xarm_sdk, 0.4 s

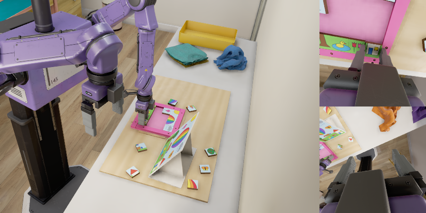R 530 -247 1254, 0 0 -100, 0 -100 0, 94. L 355 216 841, 0 0 -100, 26 -97 0, 38. Base. Camera 936 -708 1781, -38 69 -62, 85 52 7
right.set_servo_cartesian([530.1, -246.6, 1254.3, -180.0, -0.1, 0.0])
right.set_gripper_position(850)
left.set_servo_cartesian([354.5, 216.3, 841.5, 179.9, -0.1, 14.9])
left.set_gripper_position(344)
base.move(0.0, 0.0, 0.0)

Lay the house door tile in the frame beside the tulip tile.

right.set_servo_cartesian([530.0, -246.4, 1254.3, -180.0, -0.1, 0.0])
left.set_servo_cartesian([353.2, 216.2, 837.4, 179.9, -0.1, 14.9])
left.set_gripper_position(245)
